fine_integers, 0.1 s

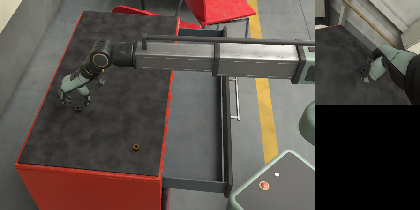R 676 688 140, 0 0 -100, 59 81 0, 42, tips 15 18 124, 21 75 125, 4 75 125, -12 76 122. Camera -120 974 1032, 52 -41 -75, -63 -78 0
67583,68836,14014,9754,29814,22,4236,1524,1795,12423,2095,7530,12517,408,7532,12512,-1242,7595,12176

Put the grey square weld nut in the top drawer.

67576,69041,13333,9754,29815,20,3451,1518,2161,12421,2097,7192,12516,408,7091,12511,-1242,7153,12175
